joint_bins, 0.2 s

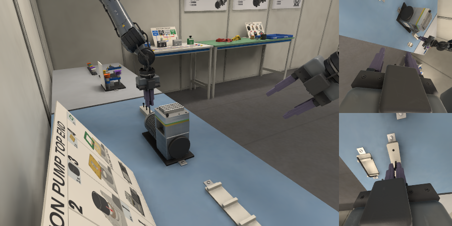R joints 63 54 -122 116 -43 -35 73, 245 -264 76, 0 0 -100, 93 -38 0, 9. L joints 52 85 -92 116 -36 22 115, 300 283 227, 0 -71 -71, 0 -71 71, 58. Torso joints 655. Base. Camera 854 408 434, -67 -61 -42, -66 75 -3

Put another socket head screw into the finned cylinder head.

142 131 128 143 112 129 144 0 128 129 128 129 127 128 128 156 127 128 128 128
